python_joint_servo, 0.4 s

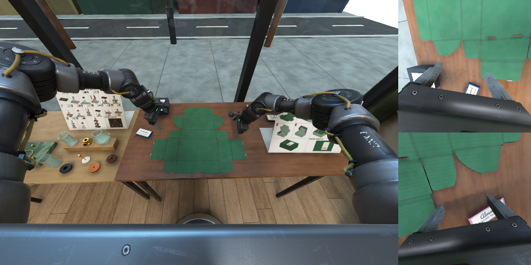R joints 82 25 -116 68 -39 -3 -136, 678 -229 47, 33 17 -93, 94 0 34, 100. L joints 101 26 -127 86 -41 3 -134, 643 209 154, 26 -19 -95, -92 26 -31, 100. Torso joints 787. Base. Head 0 52. Camera 125 0 696, 62 0 -79, 0 -100 0
right.servo_j([1.427, 0.443, -2.026, 1.185, -0.678, -0.052, -2.377])
right.gripper.move(0.100)
left.servo_j([1.755, 0.453, -2.222, 1.500, -0.712, 0.059, -2.344])
left.gripper.move(0.100)
torso.move(0.787)
base.move(0.000, 0.000, 0.000)
head.move(0.002, 0.906)

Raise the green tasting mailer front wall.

right.servo_j([1.425, 0.445, -2.026, 1.187, -0.674, -0.055, -2.378])
left.servo_j([1.507, 0.453, -2.152, 1.240, -0.613, -0.015, -2.316])
